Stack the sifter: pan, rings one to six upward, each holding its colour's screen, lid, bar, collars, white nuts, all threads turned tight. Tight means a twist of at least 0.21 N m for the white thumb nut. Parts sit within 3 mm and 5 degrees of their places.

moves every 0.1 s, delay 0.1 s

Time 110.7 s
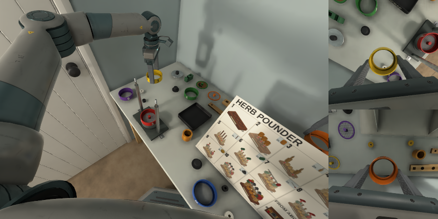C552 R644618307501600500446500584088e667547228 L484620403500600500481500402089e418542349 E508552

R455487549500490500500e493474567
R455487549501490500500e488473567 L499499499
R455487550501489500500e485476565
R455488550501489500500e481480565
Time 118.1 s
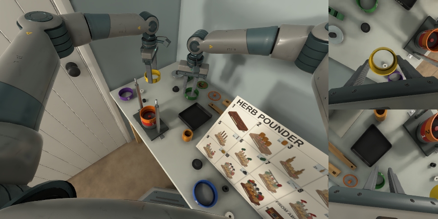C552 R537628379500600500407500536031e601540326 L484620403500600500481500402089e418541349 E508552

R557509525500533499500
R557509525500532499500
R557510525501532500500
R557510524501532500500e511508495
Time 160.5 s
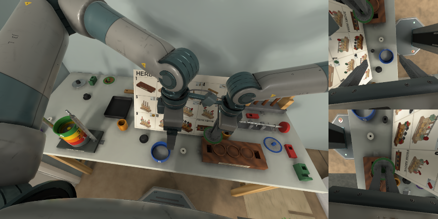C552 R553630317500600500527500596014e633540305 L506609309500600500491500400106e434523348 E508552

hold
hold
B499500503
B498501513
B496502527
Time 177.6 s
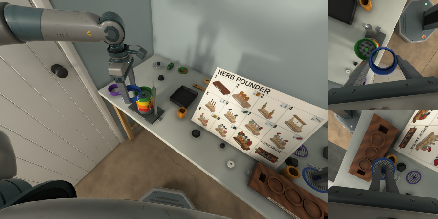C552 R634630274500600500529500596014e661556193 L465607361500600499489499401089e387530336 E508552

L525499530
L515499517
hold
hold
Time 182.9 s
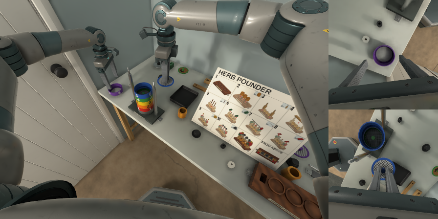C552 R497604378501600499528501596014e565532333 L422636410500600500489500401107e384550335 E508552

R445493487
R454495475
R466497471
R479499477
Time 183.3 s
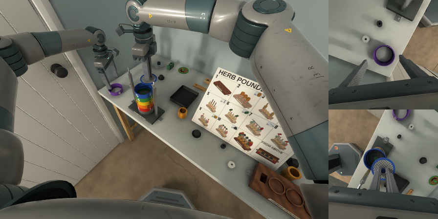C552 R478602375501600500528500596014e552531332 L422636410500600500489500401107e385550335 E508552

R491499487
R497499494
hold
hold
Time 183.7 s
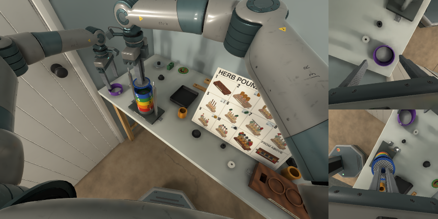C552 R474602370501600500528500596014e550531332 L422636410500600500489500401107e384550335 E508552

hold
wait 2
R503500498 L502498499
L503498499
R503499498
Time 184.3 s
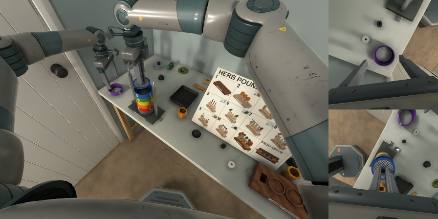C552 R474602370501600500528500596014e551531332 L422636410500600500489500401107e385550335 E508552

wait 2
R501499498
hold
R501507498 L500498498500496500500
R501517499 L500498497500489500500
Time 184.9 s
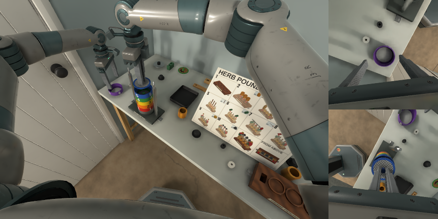C552 R475602370501600500528500596014e551531332 L422636410500600500489500401107e385550335 E508552

R501524499 L499498497500484500500
R501524499 L499499497500482500500
R501520499 L499508497500481500500
R501518498 L500521497500481500500e506509504
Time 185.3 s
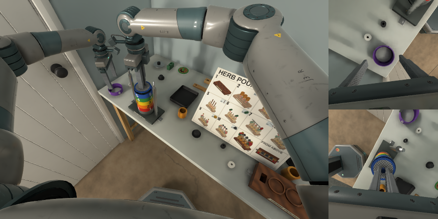C552 R475610370501600500528500596014e551536333 L422636410500600500507500400107e384550335 E508552

R501514498 L500532497500486500500
R501511499 L501535499
R501506499 L500531499
L500523499
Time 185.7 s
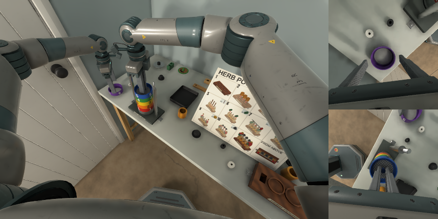C552 R475616370501600500528500596014e551539333 L422647409500600499523499403107e386555336 E508552

L501513498501500500500
L501505498
R501499499
L501499499500500500478
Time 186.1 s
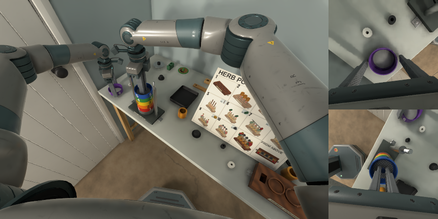C552 R475616370501600500528500596014e551539333 L422652409500600500523500403107e386557336 E508552

hold
hold
hold
L500498499500500500495
hold
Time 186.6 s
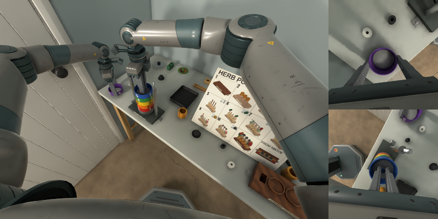C552 R475616370501600500528500596014e551539333 L422652409500600500523500403088e386557336 E508552

hold
hold
R501499498500500500514
hold
hold
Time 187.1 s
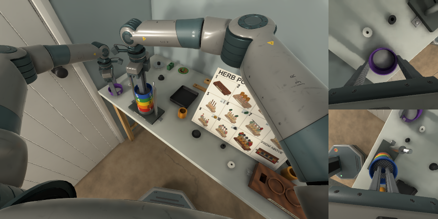C552 R475616370501600500528500596028e551539333 L421652409501600500523500403088e386557336 E508552

hold
R501498499
R501488499 L501488499
R501473499501500501500 L501473499501500501500
R506457499 L502454498
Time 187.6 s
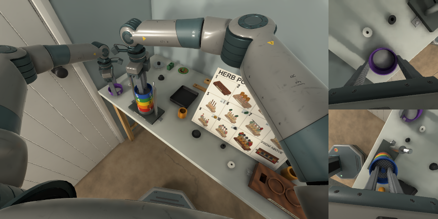C552 R475614370501600500528500596028e551537333 L421651409501600500523500403088e385556335 E508552

R514446498501501501500 L502441495
R529448498500503500500 L506436490
R543456498500504500503 L511436484499500500500
R556470499499506500500 L518442475e492470492
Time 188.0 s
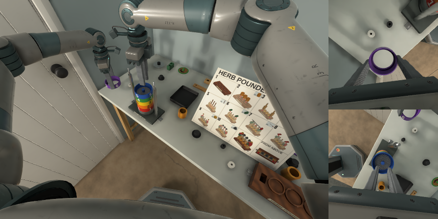C552 R481597370500600501530499595029e560527332 L423631408500600501523501403088e382545333 E508552

R563480500499506500500e554486493 L525449466
R566486500499506500500 L530459457
R566489499500506500500 L533467451
R566490498500507500500 L535473448
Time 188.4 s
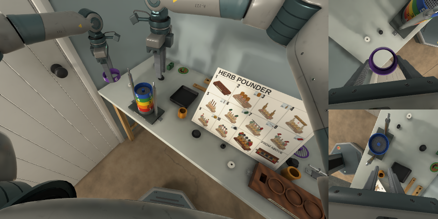C552 R502590370499600500537500593031e580522329 L431614396500600501523501403088e377536329 E508552

R566491499500507499500 L537476447
R567491499499507499500 L538477447
R567491500499506500500 L538476447
R567490499500506500500 L538477448e506484501
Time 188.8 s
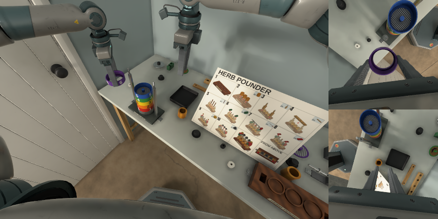C552 R525587371500600500545500589031e600521323 L443605378500600501523501403088e375531327 E508552

R567490499500506500500 L540476449e513481505
R566490499500506499500 L546477459
R566491499500507499500 L552479474
R566491498500507499500e538501475 L552487499
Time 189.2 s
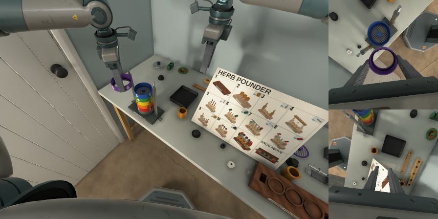C552 R549584371500600501551500586031e616521314 L458597362500600501523501403088e381524330 E508552

R567492496500507500500e537499473 L547497521
R566493491500506500500 L535509529
R564494485500506500500 L523517524
R561494478500506500500 L511517513
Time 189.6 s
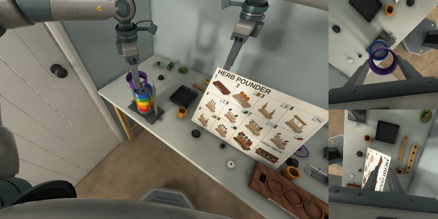C552 R572581369499600501558500581031e630521303 L473597368499600499523499403088e394525338 E508552

R559495472500507499500
R557497467500507499500
R555498463500506499500
R554499461499506500500e533508456
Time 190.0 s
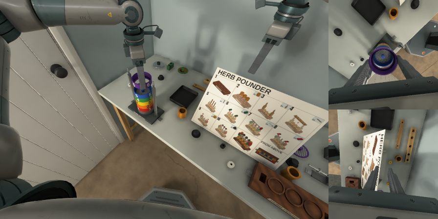C552 R593580359500600501565499576031e644524288 L475600370500600500523500403088e396526339 E508552

R553499461499506500500e531509454
R553499460499507500500e528508453
R552500460499507500500
R552499460500507500500
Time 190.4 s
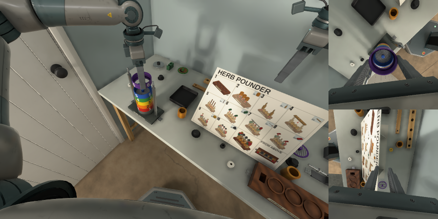C552 R612580346499600501570500571031e655527270 L474600370500600500523500403088e395526339 E508552

R552499460500506499500
R553499460500506499500
R553499460499506499500
R552500460499506500500
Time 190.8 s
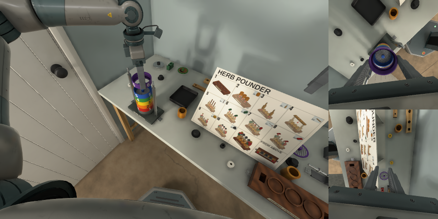C552 R631580332500600501576500565031e663533252 L474600371500600500523500403088e395526339 E508552

R552501460499507500500
R551507461500507500500
R549516463500506499500
R541531469499505499500
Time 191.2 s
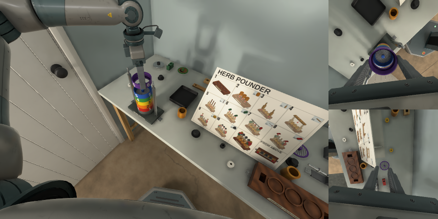C552 R650582318499600501581500559031e666541236 L474600371500600500523500403088e395526339 E508552

R530545476499504499500
R518556485 L499500500
R508561492
R502563497
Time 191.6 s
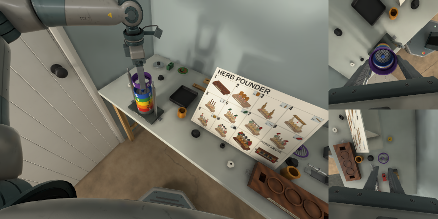C552 R661598311499600500583500555031e666547226 L474600371500600500523500403088e395526339 E508552

R499564499
R499563499
R499560499
R499552499
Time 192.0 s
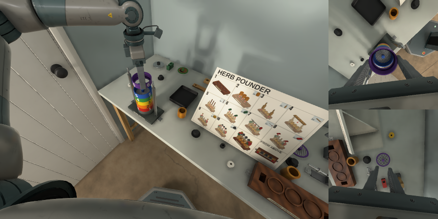C552 R661622311500600500583500555031e667550226 L474600371500600500523500403088e395526339 E508552

R499542500
R498527499
hold
R499502499
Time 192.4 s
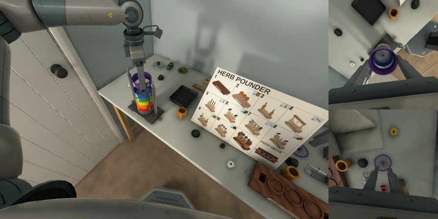C552 R661636310500600500583500555031e667552227 L474600371500600500523500403088e395526339 E508552

hold
hold
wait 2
R498498500 L498499499
R497498501 L497500500
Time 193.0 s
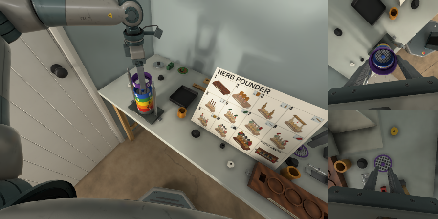C552 R661636310500600500583500555031e667552227 L474600371500600500523500403088e395526339 E508552

hold
hold
hold
hold
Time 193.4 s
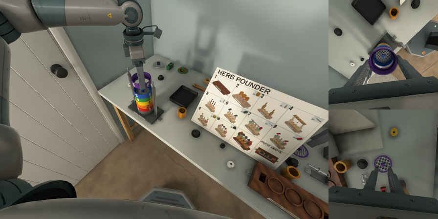C552 R661636311500600500583500555031e667552227 L474601371500600500523500403088e395527339 E508552

R499512498 L498508498
R499526497 L497517498
R499537498 L497522498
R499538499 L498519499
R499531499 L499515499
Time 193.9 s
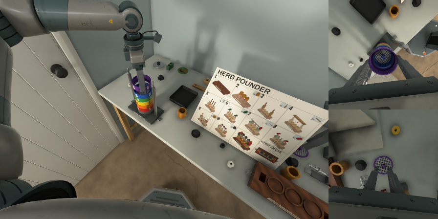C552 R661646311500600500583500555031e667553230 L473606371500600500523500403088e395530340 E508552

R499522498 L499511499
R499511499
hold
hold
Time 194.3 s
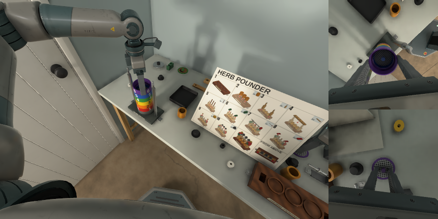C552 R661654310500600500583500555031e666554231 L473610371500600500523500403088e395532340 E508552

R499498499500500500479
hold
hold
hold
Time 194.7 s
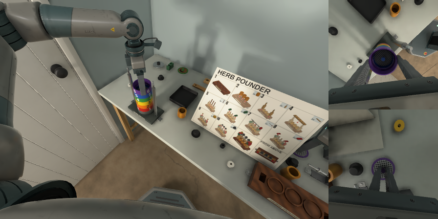C552 R661654310500600500583500555014e666554231 L473610371500600500523500403088e395532340 E508552

hold
R499499500501500500495
hold
R499499499
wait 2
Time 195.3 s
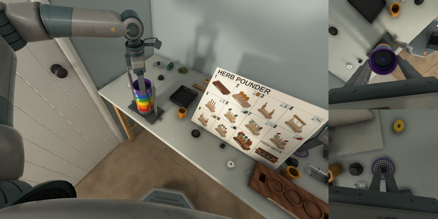C552 R661654310500600501583500555014e667554231 L473610371500600500523500403088e395532340 E508552

L498499499
L497499499
L496499498
hold
hold
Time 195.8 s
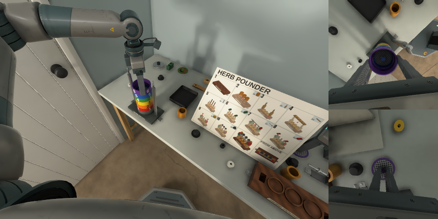C552 R661654310500600501583500555014e667554231 L473610371500600500523500403088e394532340 E508552

L498499499
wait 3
L499500499500500500515
hold
hold
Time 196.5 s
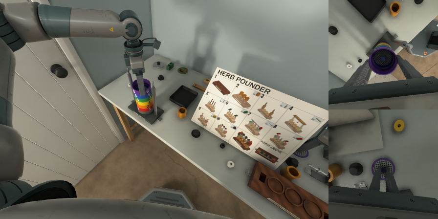C552 R661654310500600501583500555014e667554231 L473610371500600500523500403103e394532340 E508552

hold
R499490499 L499491499
R499476499499500499500 L499477499
R500458500 L499465508
R499443499 L499461522
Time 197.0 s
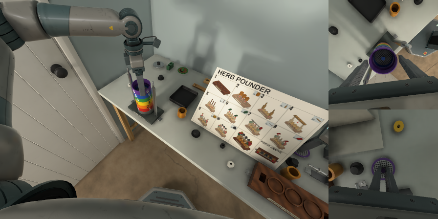C552 R661649310500600500583500555014e666553229 L473606371500600500523500403103e394529339 E508552

R499435499 L499469539e518486505
R499432499 L498482552
R499431500 L491499557
R499431500 L482514555
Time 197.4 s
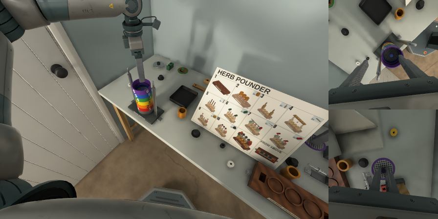C552 R661627311500600500583499555014e667551225 L472596385500600499523499403103e400526342 E508552

R498430500 L471527547501499500460
R498430499 L463535537501499500460
R495431499 L458539528502500500460
R491432499e499485517 L457541521501500500479
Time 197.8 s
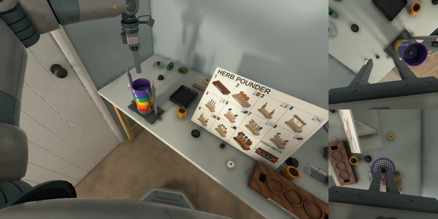C552 R661602311500600500583500555014e666548226 L463605401500600499524499403050e400534343 E508552

R479438502e498482521 L461537516
R465447504 L468531512501500500500
R451462506 L478521508
R440476507 L488510504
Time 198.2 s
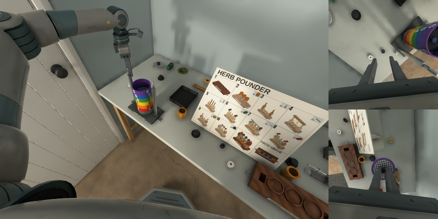C552 R653581312501600500583499555014e666542233 L450618407500600500523500403042e396541342 E508552

R434489507
R432496508
R431499508
R431500508e491485539
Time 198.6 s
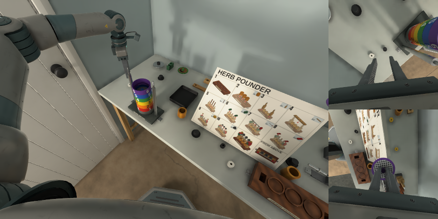C552 R630577315501600500583499555014e665538245 L449620408500600500523500403042e395541342 E508552

R430500508e488483543
R431500508e486483545
R430500508e482482549
R430500508e479482551
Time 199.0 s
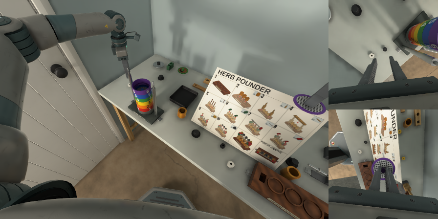C552 R606577318502600500583499555014e660531260 L449620408500600500523500403042e395541342 E508552

R431500508e474480553
R431500508
R431500508
R431499508
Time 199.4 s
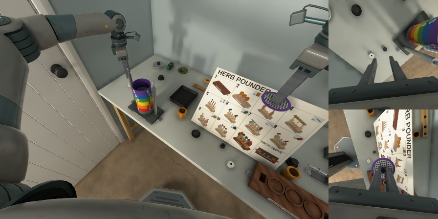C552 R582578321501600500583499555014e650524279 L449620408500600500523500403042e395541341 E508552

R431499508e459483553
R431499508e455483551
R433500508e452484548
R436500507e450488545
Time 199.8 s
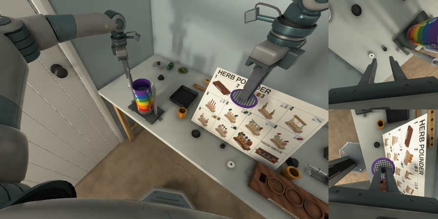C552 R558577324501600499583499555014e634517297 L449620408500600500523500403042e395541341 E508552

R443500507e453490538
R453499505e461492529
R468499503
R484499500
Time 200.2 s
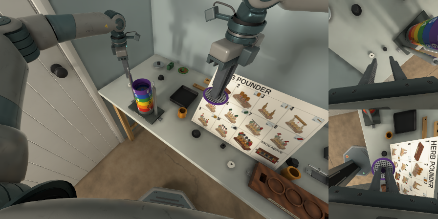C552 R539578327501600499583499555014e620513308 L449620408500600500523500403042e396541341 E508552

R495499499
hold
hold
hold
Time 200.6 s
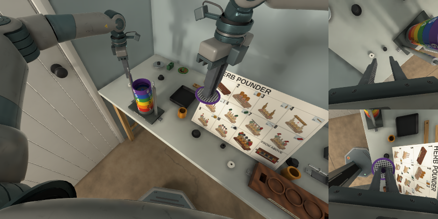C552 R536578327500600500583500555014e618513309 L449620408500600500523500403042e395541341 E508552

hold
hold
R502500498 L501499498
L502499498
hold
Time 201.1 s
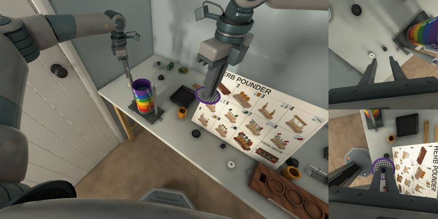C552 R536578327500600500583500555014e619513309 L449620408500600500523500403042e396541341 E508552

hold
hold
L500498499
B505502497
B514506490
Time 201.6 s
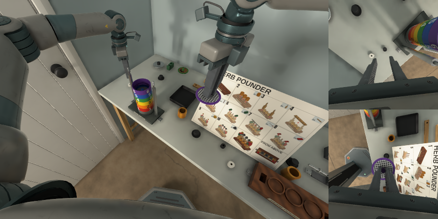C552 R536578327501600500583500555014e619513310 L449620408500600500523500403042e396541342 E508552

B524510483
B532513477
B539516472
B545518468
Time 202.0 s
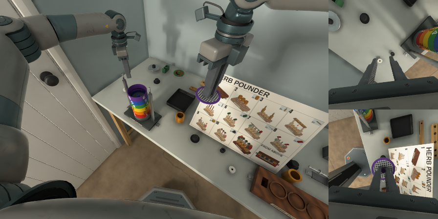C552 R536578328500600500583500555014e619514310 L449620408500600500523500403042e396542342 E508552

L500498498 B549519465
B550519464
B549519464
B547518466
